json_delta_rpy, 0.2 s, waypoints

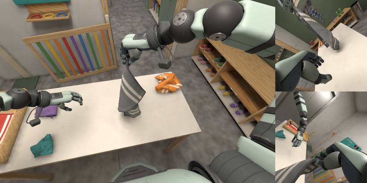R 455 -45 413, 18 30 -94, 48 81 34, 1, tips 13 29 105, 18 42 106, 6 43 107, -10 38 102. L 462 211 185, 7 -16 -98, -35 92 -18, 40, tips 13 -13 105, 18 -66 105, 3 -66 106, -10 -66 102. Base. Head -12 54. Camera 126 -15 690, 57 -12 -81, -21 -98 0

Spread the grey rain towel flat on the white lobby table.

{"right": {"position": {"x": 0.0, "y": 0.2, "z": 0.1}, "grip": 0.00, "thumb": {"thumb_x": 3.3, "thumb_y": 33.1, "thumb_z": -16.7}, "index": {"index_x": -2.4, "index_y": -19.9, "index_z": -10.0}, "middle": {"middle_x": -1.7, "middle_y": -12.3, "middle_z": -6.8}, "ring": {"ring_x": 0.0, "ring_y": -0.1, "ring_z": 0.0}}, "left": {"position": {"x": 0.0, "y": -0.1, "z": 0.0}, "thumb": {"thumb_x": -0.7, "thumb_y": -0.1, "thumb_z": -0.3}, "index": {"index_x": 0.0, "index_y": 0.0, "index_z": 0.5}, "middle": {"middle_x": -0.6, "middle_y": -0.2, "middle_z": 0.2}}, "base": {"forward": 0.0, "left": -0.1, "turn_left": 0.0}}
